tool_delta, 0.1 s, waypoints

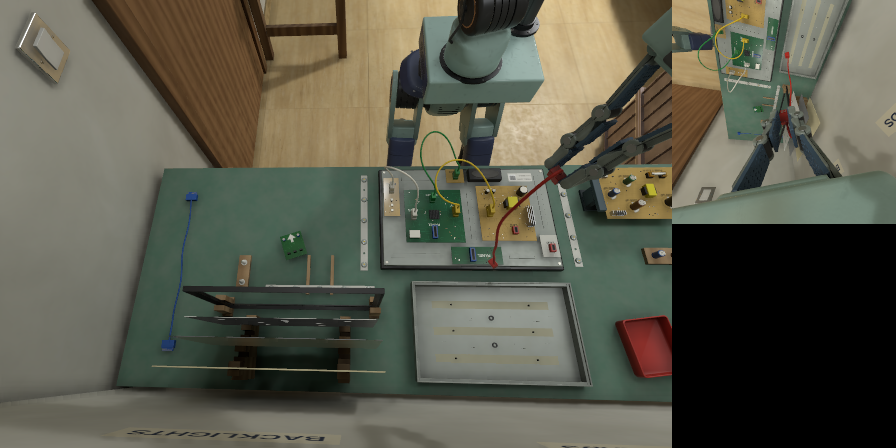R 245 358 205, -30 94 -12, 43 2 -90, 15. Base. Camera 880, -5 93 36, 100 5 0

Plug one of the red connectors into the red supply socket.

R514515498499501499493 B500500500
